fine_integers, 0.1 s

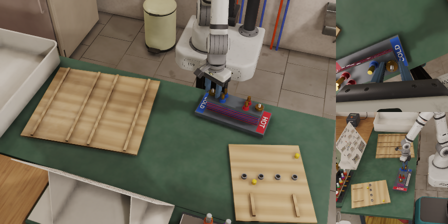R 376 98 93, 0 0 -100, -40 -92 0, 35. Base. Camera 1456 284 1156, -64 -22 -74, -32 95 0
37627,9805,9315,-30722,6449,-24,3511,0,0,0

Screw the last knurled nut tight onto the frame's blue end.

37611,9786,9329,-31341,-1723,-11,3511,-9,1,0
